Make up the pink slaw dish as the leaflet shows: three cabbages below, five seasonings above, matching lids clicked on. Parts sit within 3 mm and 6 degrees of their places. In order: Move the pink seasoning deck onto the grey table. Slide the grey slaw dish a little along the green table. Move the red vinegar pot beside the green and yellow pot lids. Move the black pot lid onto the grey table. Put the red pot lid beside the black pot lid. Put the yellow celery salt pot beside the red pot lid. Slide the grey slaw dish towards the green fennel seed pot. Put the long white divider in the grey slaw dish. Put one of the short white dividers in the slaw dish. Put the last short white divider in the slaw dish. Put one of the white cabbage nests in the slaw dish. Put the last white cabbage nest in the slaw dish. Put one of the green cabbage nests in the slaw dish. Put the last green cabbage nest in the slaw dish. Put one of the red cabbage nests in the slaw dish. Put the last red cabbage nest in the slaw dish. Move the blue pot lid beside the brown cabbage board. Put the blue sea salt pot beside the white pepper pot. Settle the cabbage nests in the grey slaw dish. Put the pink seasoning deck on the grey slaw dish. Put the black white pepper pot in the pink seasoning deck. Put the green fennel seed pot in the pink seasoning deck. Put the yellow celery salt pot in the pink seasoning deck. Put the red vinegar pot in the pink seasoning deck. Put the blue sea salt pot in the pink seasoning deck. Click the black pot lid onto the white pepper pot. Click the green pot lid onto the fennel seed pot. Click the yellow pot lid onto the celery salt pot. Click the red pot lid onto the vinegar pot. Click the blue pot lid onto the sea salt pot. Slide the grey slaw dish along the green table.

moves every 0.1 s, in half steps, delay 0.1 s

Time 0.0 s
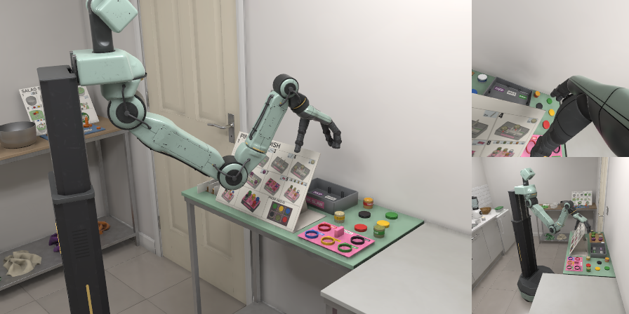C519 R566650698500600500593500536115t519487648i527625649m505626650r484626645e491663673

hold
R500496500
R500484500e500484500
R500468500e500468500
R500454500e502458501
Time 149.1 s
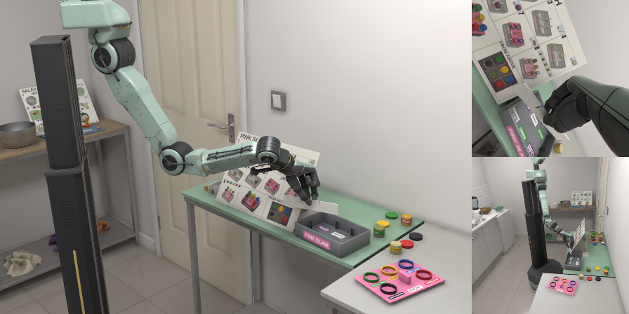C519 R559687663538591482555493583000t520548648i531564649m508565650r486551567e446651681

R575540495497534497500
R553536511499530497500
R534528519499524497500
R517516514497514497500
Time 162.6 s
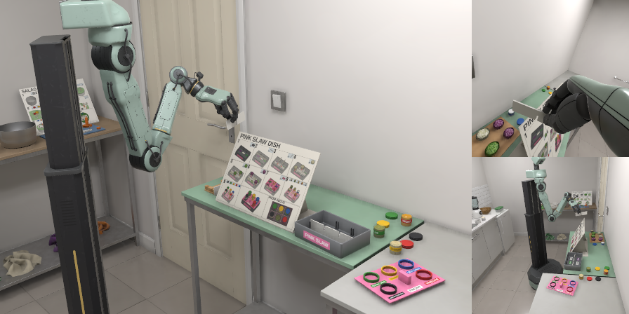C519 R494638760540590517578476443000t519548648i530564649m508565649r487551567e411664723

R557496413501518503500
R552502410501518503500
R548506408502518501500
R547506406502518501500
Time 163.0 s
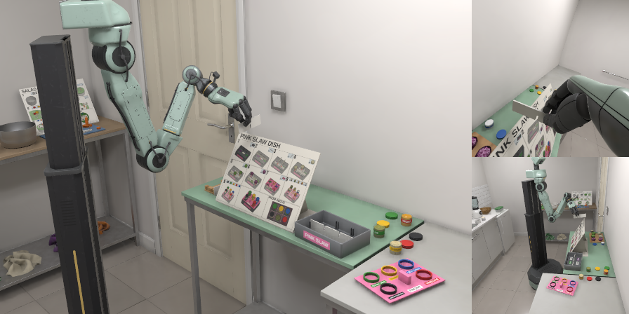C519 R506638740540591514571479433000t519548648i530564649m508565649r487551567e418663721

R543508405501516503500
R541512404501516503500
R541518406501516503500
R543522407502514501500
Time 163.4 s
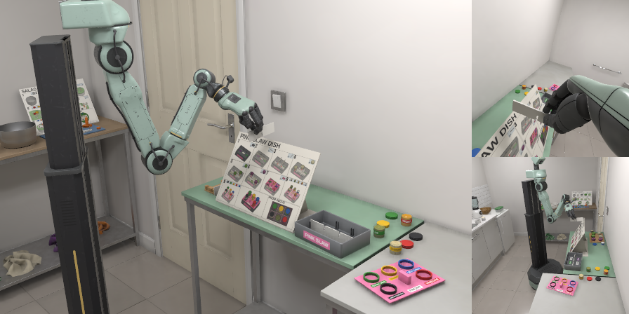C519 R516640718539591511563482424000t519548648i530564649m508565649r487551567e422663715

R543524407502512501500
R542528408501512503500
R545536412501512503500
R546542414502510501500
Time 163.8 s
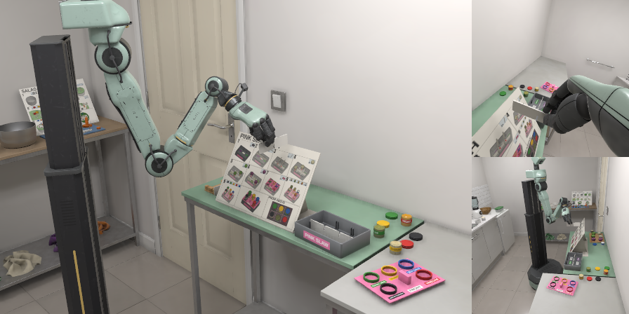C519 R525645697538592510557486419000t519548648i530564649m508565649r487551567e426662708

R547546419502508501500
R548552423502508501500
R550560430502506501500
R552568437502502501500
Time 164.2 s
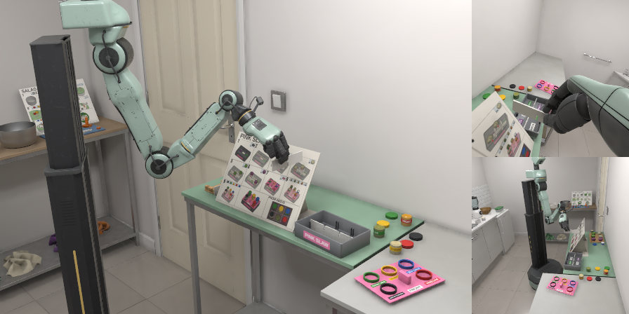C519 R536656679537593510552488416000t519548648i530564649m508565649r487551567e428662702

R555574446502500501500
R558580458502500501500
R558584470503496499500
R557588478503494499500
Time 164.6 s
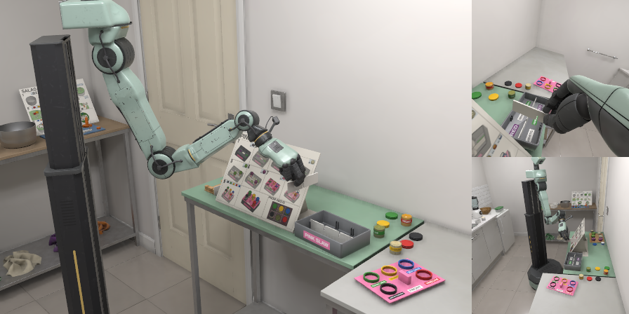C519 R548672668535593512553491416000t519548648i530564649m508565649r487551567e431660698

R558588483502494501500
R558588489502492501500
R551576493503494499500
R535558496501496498500
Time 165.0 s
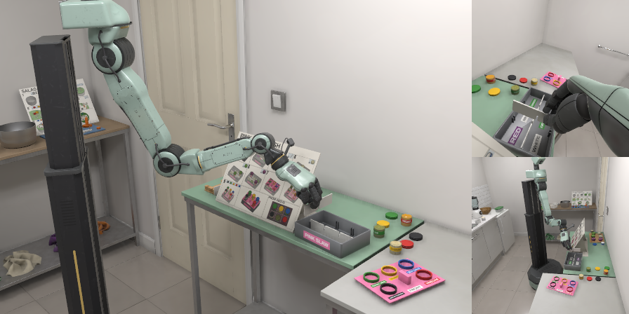C519 R561691664533593516558494419000t519548648i530564649m508565649r487551567e438658695

R520536498
R508514502500498500500
hold
hold
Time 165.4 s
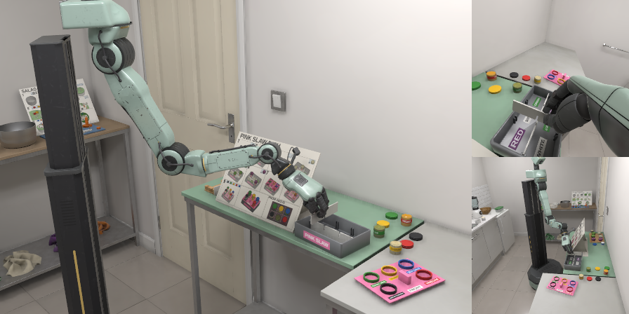C519 R565697663533593517560494420000t519548648i530564649m508565649r487551567e441656694

hold
R500502500
hold
hold
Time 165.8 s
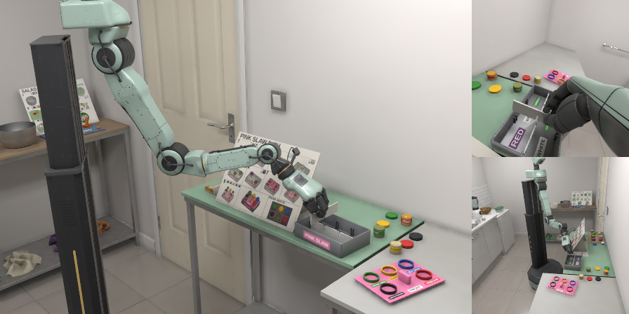C519 R565697663533593517560494420000t519548648i530564649m508565649r487551567e441656694

hold
R499500502499502497500
R497500501496504494500
R497502503494504492500
R497500503494504492500t502523491m500491496
